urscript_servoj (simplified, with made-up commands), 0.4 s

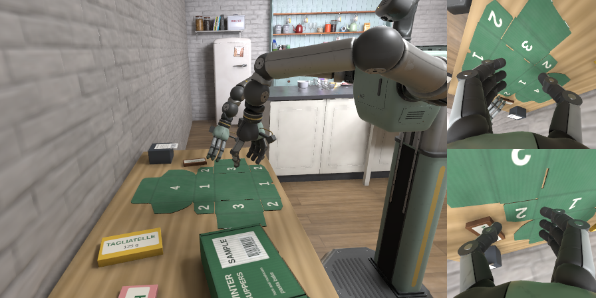R joints 98 31 -123 72 -36 9 46, 745 -190 68, 39 26 -88, -11 97 23, 66, tips 0 -44 145, 23 39 146, 0 39 146, -23 39 146. L joints 112 33 -114 87 -66 20 2, 630 171 188, 11 -19 -98, 81 59 -2, 56, tips 0 39 145, 23 -34 147, 0 -34 147, -23 -35 147. Torso joints 690. Base. Camera 734 1044 541, -3 -94 -34, -100 4 -3
right: servoj([1.7161, 0.5335, -2.1531, 1.2636, -0.6270, 0.1508, 0.7961])
right: rq_move(121)
right: set_thumb([0.000, -0.044, 0.145])
right: set_index([0.023, 0.039, 0.146])
right: set_middle([0.000, 0.039, 0.146])
right: set_ring([-0.023, 0.039, 0.146])
left: servoj([1.9570, 0.5763, -1.9904, 1.5141, -1.1514, 0.3499, 0.0416])
left: rq_move(142)
left: set_thumb([0.000, 0.039, 0.145])
left: set_index([0.023, -0.034, 0.147])
left: set_middle([0.000, -0.034, 0.147])
left: set_ring([-0.023, -0.035, 0.147])
set_torso([0.690])
set_base([0.000, 0.000, 0.0000])

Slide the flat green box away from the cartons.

right: servoj([1.7146, 0.5342, -2.1522, 1.2646, -0.6217, 0.1445, 0.7954])
right: rq_move(122)
right: set_thumb([0.000, -0.042, 0.145])
right: set_index([0.023, 0.041, 0.147])
right: set_middle([0.000, 0.041, 0.147])
right: set_ring([-0.023, 0.041, 0.147])
left: servoj([1.7897, 0.7330, -1.8674, 1.6431, -1.0035, 0.0819, 0.5581])
left: rq_move(152)
left: set_thumb([0.000, 0.036, 0.145])
left: set_index([0.023, -0.035, 0.147])
left: set_middle([0.000, -0.035, 0.147])
left: set_ring([-0.023, -0.034, 0.147])
